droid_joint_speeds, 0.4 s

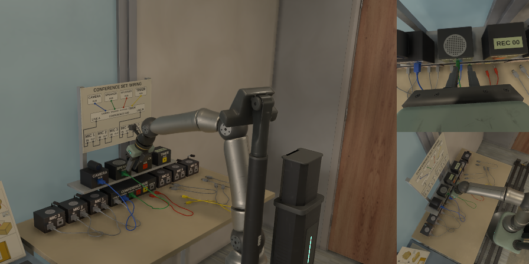R joints 15 10 20 98 -7 43 7, 605 26 166, 50 1 -86, 2 -100 0, 21. Torso joints 213. Base. Camera -650 1101 806, 62 -73 -28, -76 -65 4

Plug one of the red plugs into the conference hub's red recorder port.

[0.47, -0.05, -0.06, 0.11, 0.57, -0.03, -1.04, 0.81, 0.000, 0.000, 0.000, 0.000]
